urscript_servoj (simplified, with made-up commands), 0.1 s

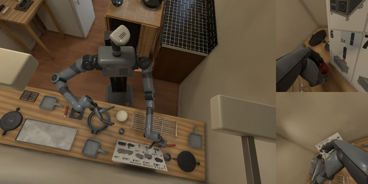R joints 16 65 -16 123 -88 25 -103, 496 -45 391, 3 100 -7, 97 -5 -22, 96, tips 17 -13 122, 29 106 123, 6 107 125, -18 107 121. L joints 46 19 -19 42 -5 -72 78, 725 369 46, 1 0 -100, -49 -87 -1, 25, tips 17 -24 123, 26 -69 124, 6 -63 124, -13 -42 57. Torso joints 694. Base. Camera 694 18 1336, -36 13 -92, 9 99 11
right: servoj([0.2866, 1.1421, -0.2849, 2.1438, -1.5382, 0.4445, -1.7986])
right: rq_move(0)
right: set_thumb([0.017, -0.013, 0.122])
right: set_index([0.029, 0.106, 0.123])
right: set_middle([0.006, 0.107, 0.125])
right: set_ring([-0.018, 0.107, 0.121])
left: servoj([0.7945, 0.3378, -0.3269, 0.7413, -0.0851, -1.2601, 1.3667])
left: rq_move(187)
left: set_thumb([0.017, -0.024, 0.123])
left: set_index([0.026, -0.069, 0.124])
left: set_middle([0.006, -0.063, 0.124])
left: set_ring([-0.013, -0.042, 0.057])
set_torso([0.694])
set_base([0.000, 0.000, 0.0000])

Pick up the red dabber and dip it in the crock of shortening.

right: servoj([0.2848, 1.1430, -0.2838, 2.1452, -1.5387, 0.4437, -1.7976])
left: servoj([0.6273, 0.3706, -0.2407, 1.0875, -0.0985, -1.3351, 1.3610])
left: rq_move(227)
left: set_thumb([0.019, -0.038, 0.120])
left: set_index([0.025, -0.062, 0.123])
left: set_middle([0.006, -0.057, 0.122])
set_base([0.000, 0.000, -0.0001])
